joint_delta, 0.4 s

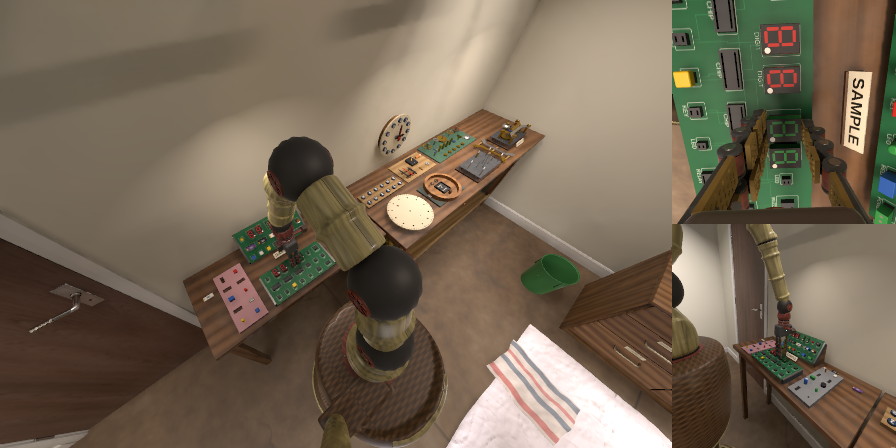R joints 1 14 45 97 0 24 -90, 512 -4 68, 0 0 -100, 100 -1 0, 35. Torso joints 276. Base. Camera 34 145 959, 45 -38 -81, -64 -77 0

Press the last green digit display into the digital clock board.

R500516506491500487500490 B500500500
